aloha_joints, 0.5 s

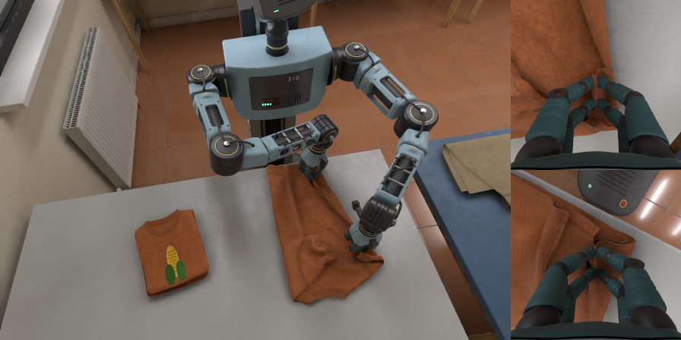R joints 87 -3 -99 106 84 -90 -6, 286 73 822, 5 -12 -99, -41 90 -13, 0, tips 18 -7 132, 19 8 133, -19 7 133, -19 -6 133. L joints 84 29 -90 72 85 -85 -42, 565 159 823, 1 1 -100, -8 100 0, 0, tips 19 8 132, 19 -7 133, -19 -8 133, -19 8 133. Torso joints 615. Base. Camera 829 -141 1753, -53 2 -84, 14 99 -6
[1.458, 0.508, -1.577, 1.262, 1.484, -1.480, -0.735, 0.00, 0.019, 0.008, 0.132, 0.019, -0.007, 0.133, -0.019, -0.008, 0.133, -0.019, 0.008, 0.133, 1.526, -0.050, -1.731, 1.841, 1.469, -1.565, -0.099, 0.00, 0.018, -0.007, 0.132, 0.019, 0.008, 0.133, -0.019, 0.007, 0.133, -0.019, -0.006, 0.133, 0.615, 0.000, 0.000, 0.000]

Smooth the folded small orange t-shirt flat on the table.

[1.498, 0.534, -1.552, 1.314, 1.494, -1.520, -0.777, 0.00, 0.019, -0.023, 0.112, 0.019, 0.035, 0.098, -0.019, 0.033, 0.099, -0.019, -0.033, 0.099, 1.519, -0.020, -1.698, 1.867, 1.476, -1.547, -0.039, 0.01, 0.019, 0.023, 0.112, 0.019, -0.035, 0.098, -0.019, -0.035, 0.098, -0.019, 0.037, 0.097, 0.615, 0.000, 0.000, 0.000]
